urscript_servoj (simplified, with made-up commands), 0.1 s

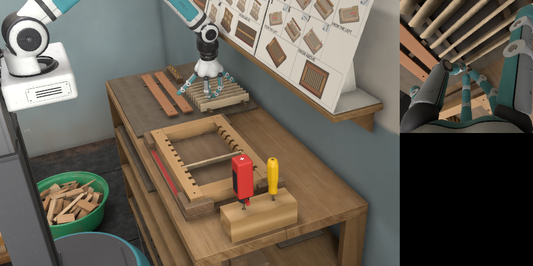R joints -8 54 88 8 37 91, 650 104 86, 2 9 -100, 1 -100 -9, 13, tips 0 -14 146, 109 -36 132, 9 12 146, -9 12 147, -111 -36 131. Torso joints 752. Base. Camera 106 -1463 882, 26 83 -50, 94 -34 -8
servoj([-0.1366, 0.9481, 1.5308, 0.1442, 0.6378, 1.5822])
rq_move(234)
set_thumb([0.000, -0.014, 0.146])
set_index([0.109, -0.036, 0.132])
set_middle([0.009, 0.012, 0.146])
set_ring([-0.009, 0.012, 0.147])
set_little([-0.111, -0.036, 0.131])
set_torso([0.752])
set_base([0.000, 0.000, 0.0000])

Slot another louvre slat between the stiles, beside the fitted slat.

servoj([-0.1380, 0.9678, 1.5228, 0.1440, 0.6227, 1.5820])
set_thumb([0.000, -0.015, 0.146])
set_index([0.113, -0.037, 0.128])
set_little([-0.113, -0.037, 0.129])
